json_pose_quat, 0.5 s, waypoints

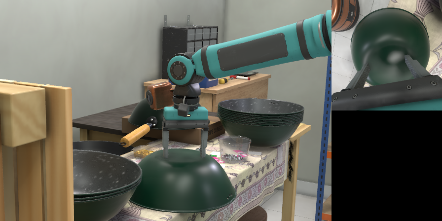R 554 473 113, 0 0 -100, 12 99 0, 88. Camera -719 845 492, 95 -24 -20, -24 -97 2
{"arm": {"position": [0.554, 0.473, 0.113], "rotation": [0.002, 0.062, 0.998, 0.002], "gripper": 0.088}}

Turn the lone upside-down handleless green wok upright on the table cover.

{"arm": {"position": [0.568, 0.458, 0.137], "rotation": [0.008, 0.084, 0.992, 0.089], "gripper": 0.074}}
